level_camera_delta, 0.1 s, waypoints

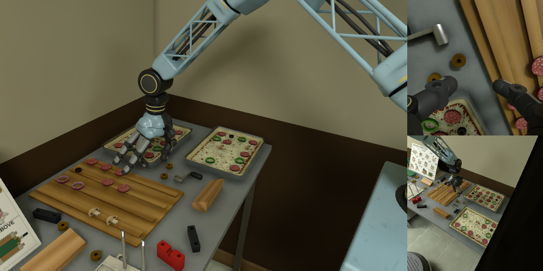R -126 549 860, -1 100 0, -78 -1 -63, 48, tips 0 -37 176, 30 122 160, 0 35 178, -30 124 157. Camera 1515, 4 46 89, 100 -8 0

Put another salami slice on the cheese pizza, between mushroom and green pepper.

R459505460500499500501t500500500i500504496m500499500r500500501
